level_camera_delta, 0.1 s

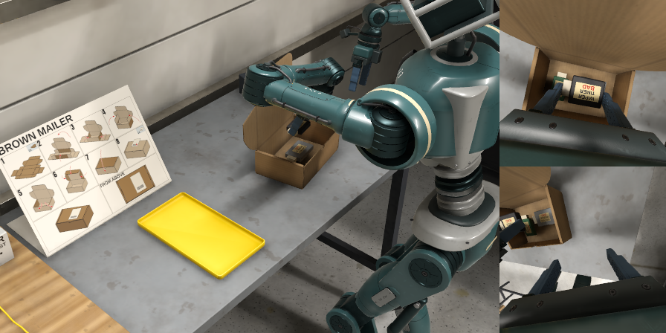R 316 934 1714, -18 97 -19, 46 25 85, 86. L 134 988 1575, -34 92 21, 52 0 85, 73. Base. Camera 1120, -1 59 81, 100 1 0

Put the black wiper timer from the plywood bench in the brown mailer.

R483485515491489510504 L507543526501500500490 B500500500
